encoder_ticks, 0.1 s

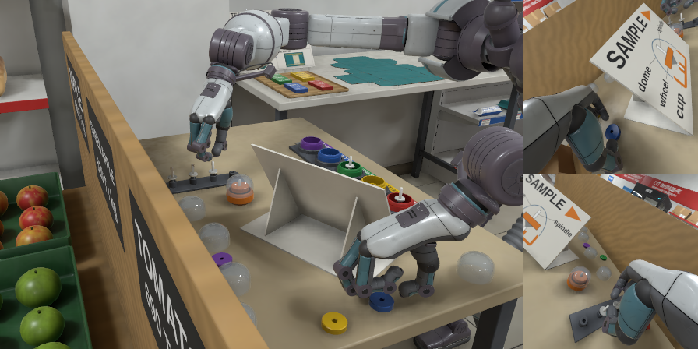R joints 126 36 -89 86 81 -50 14, 907 -42 58, 8 7 -99, 76 64 11, 6, tips 24 39 133, 26 77 135, 9 54 93. L joints 124 71 -89 95 86 -51 5, 813 445 16, 3 -1 -100, -94 34 -4, 27, tips 24 -25 133, 25 -91 135, 9 -54 92. Torso joints 295. Base. Camera 1214 885 477, -38 -82 -43, -91 42 1
3487,2458,1040,3030,2973,1484,2205,6,24,39,133,26,77,135,9,54,93,3454,2856,1040,3127,3027,1470,2109,27,24,-25,133,25,-91,135,9,-54,92,295,0,0,2048

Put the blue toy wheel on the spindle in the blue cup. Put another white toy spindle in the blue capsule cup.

3486,2457,1039,3029,2973,1485,2205,6,24,39,133,26,77,135,9,54,93,3514,2855,964,3127,3044,1492,2110,27,24,-25,133,24,-91,135,9,-54,92,296,0,0,2048
